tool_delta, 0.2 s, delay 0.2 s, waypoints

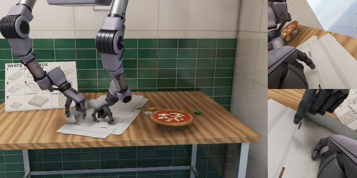R -155 502 1277, 6 100 -6, -84 9 53, 33, tips 15 13 111, 24 78 111, 5 44 74, -11 40 66, -27 37 59. L -286 451 1246, -1 100 0, -98 -1 20, 50, tips 16 -2 124, 24 -90 125, 5 -44 74, -11 -40 66, -27 -38 60. Base. Camera 506, 0 24 97, 100 0 0

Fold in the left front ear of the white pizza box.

R502488517507499499501t499500500i500499507m500500500r500500500l500500500 L463500503500500500498t499499500i500500500m500500500r500500500l500500500 B500500500
